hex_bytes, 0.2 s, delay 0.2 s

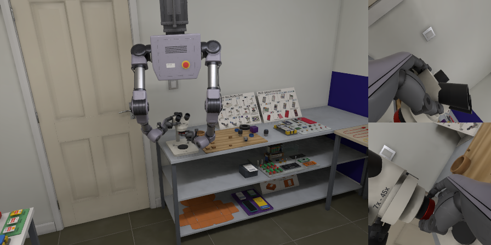R -48 727 1847, -91 -1 41, 40 14 90, 27, tips 15 18 124, 23 77 126, 5 43 73, -11 40 65, -27 38 59. L -82 620 1840, 95 -11 29, 31 18 -93, 76, tips 15 -5 125, 25 -100 126, 5 -91 126, -12 -43 56, -28 -40 51. Base. Camera 1639, -2 33 94, 100 5 0

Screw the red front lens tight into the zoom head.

80381F807CB4754815E0C7F07C68177FF83F8258008017E48008007EF8008008008008008008008008005CC800800800800800800800800800800800800800800800800800800
